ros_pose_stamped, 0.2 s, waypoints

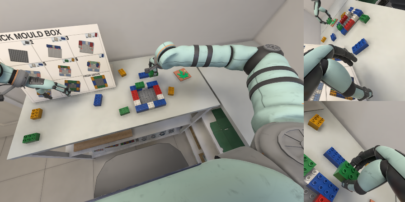R 535 -154 93, 1 0 -100, 100 3 1, 25, tips 13 21 104, 20 59 105, 6 59 105. L 502 301 86, 0 0 -100, -4 100 0, 62, tips 13 -2 104, 20 -77 105, 6 -77 105. Base. Head -15 53. Camera 140 -19 529, 46 -16 -87, -26 -96 4
right_pose: {position: {x: 0.5347, y: -0.1541, z: 0.0930}, orientation: {x: 0.695, y: 0.719, z: 0.003, w: 0.001}}
right_gripper: {position: 0.0255}
right_thumb: {thumb_x: 0.0129, thumb_y: 0.0208, thumb_z: 0.1040}
right_index: {index_x: 0.0203, index_y: 0.0587, index_z: 0.1052}
right_middle: {middle_x: 0.0055, middle_y: 0.0590, middle_z: 0.1050}
left_pose: {position: {x: 0.5023, y: 0.3005, z: 0.0861}, orientation: {x: -0.018, y: 1.000, z: -0.001, w: 0.000}}
left_gripper: {position: 0.0622}
left_thumb: {thumb_x: 0.0127, thumb_y: -0.0020, thumb_z: 0.1043}
left_index: {index_x: 0.0198, index_y: -0.0767, index_z: 0.1052}
left_middle: {middle_x: 0.0055, middle_y: -0.0768, middle_z: 0.1051}
base: {forward: 0.0000, left: 0.0000, turn_left: 0.000}
head: {pan: -0.270, tilt: 0.919}

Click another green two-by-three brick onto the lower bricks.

right_pose: {position: {x: 0.5158, y: -0.1314, z: 0.0806}, orientation: {x: 0.692, y: 0.722, z: 0.002, w: 0.001}}
right_gripper: {position: 0.0109}
right_thumb: {thumb_x: 0.0158, thumb_y: 0.0496, thumb_z: 0.0927}
right_index: {index_x: 0.0181, index_y: 0.0420, index_z: 0.1003}
right_middle: {middle_x: 0.0046, middle_y: 0.0444, middle_z: 0.0988}
left_pose: {position: {x: 0.5023, y: 0.3007, z: 0.0860}, orientation: {x: -0.018, y: 1.000, z: -0.001, w: 0.000}}
left_thumb: {thumb_x: 0.0124, thumb_y: -0.0021, thumb_z: 0.1041}
left_index: {index_x: 0.0198, index_y: -0.0769, index_z: 0.1052}
left_middle: {middle_x: 0.0055, middle_y: -0.0771, middle_z: 0.1048}
